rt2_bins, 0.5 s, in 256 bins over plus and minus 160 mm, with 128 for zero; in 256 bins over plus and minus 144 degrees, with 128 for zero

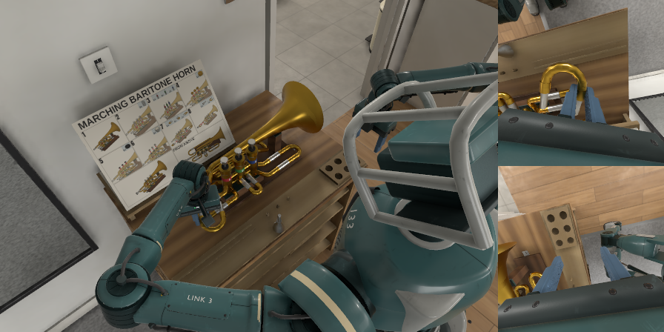R 320 -304 214, -1 -1 -100, -100 -1 1, 66. L 455 203 157, 1 0 -100, 44 90 0, 15. Base. Camera -20 396 1037, 48 -37 -80, -64 -77 -3

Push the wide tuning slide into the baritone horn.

0 128 128 128 128 128 128 102 200 128 138 128 128 99 243 128 128 128
